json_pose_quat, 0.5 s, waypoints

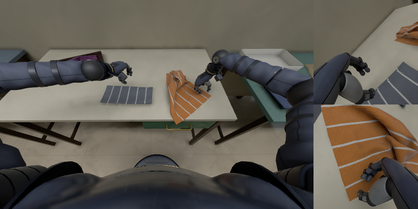R 556 -306 882, -10 -49 -87, 18 85 -50, 27, tips 15 26 125, 23 67 126, 7 68 125, -10 40 66, -21 39 59. L 558 164 993, 24 -8 -97, -92 31 -25, 40, tips 15 -20 124, 24 -74 126, 6 -74 125, -10 -40 66, -21 -39 60. Base. Head 0 57. Camera 120 0 1402, 54 0 -84, 0 -100 0
{"right": {"position": [0.556, -0.306, 0.882], "rotation": [0.027, -0.101, -0.961, 0.257], "gripper": 0.027, "thumb": [0.015, 0.026, 0.125], "index": [0.023, 0.067, 0.126], "middle": [0.007, 0.068, 0.125], "ring": [-0.010, 0.040, 0.066], "little": [-0.021, 0.039, 0.059]}, "left": {"position": [0.558, 0.164, 0.993], "rotation": [0.074, -0.579, 0.806, -0.104], "gripper": 0.040, "thumb": [0.015, -0.020, 0.124], "index": [0.024, -0.074, 0.126], "middle": [0.006, -0.074, 0.125], "ring": [-0.010, -0.040, 0.066], "little": [-0.021, -0.039, 0.060]}, "base": [0.000, 0.000, 0.000], "head": [0.000, 1.001]}

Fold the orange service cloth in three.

{"right": {"position": [0.555, -0.315, 0.881], "rotation": [0.013, -0.170, -0.979, 0.111], "gripper": 0.013, "thumb": [0.015, 0.033, 0.124], "index": [0.024, 0.058, 0.126], "middle": [0.007, 0.061, 0.125], "ring": [-0.010, 0.040, 0.065]}}
